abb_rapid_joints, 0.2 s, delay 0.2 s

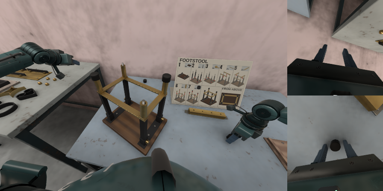R joints 101 75 -122 108 85 -69 -11, 388 -390 17, 0 0 -100, 69 -72 0, 51. L joints 99 76 -95 90 61 -44 -141, 607 509 247, 82 17 -55, -20 98 0, 51. Torso joints 275. Base. Head 8 42. Camera 112 12 490, 74 10 -67, 14 -99 0
T_ROB_R: MoveAbsJ [100.7,75.3,-122.3,108.4,85.4,-68.6,-10.5], vmax, fine, tool0;
T_ROB_R: g_MoveTo 51.0;
T_ROB_L: MoveAbsJ [98.6,76.4,-94.9,90.3,60.7,-43.9,-141.4], vmax, fine, tool0;
T_ROB_L: g_MoveTo 50.9;
Set_torso [275.4];
Set_base [0.0,0.0,0.0];
Set_head [7.9,41.9];

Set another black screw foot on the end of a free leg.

T_ROB_R: MoveAbsJ [100.3,75.4,-121.9,108.4,85.2,-68.6,-10.5], vmax, fine, tool0;
T_ROB_R: g_MoveTo 11.0;
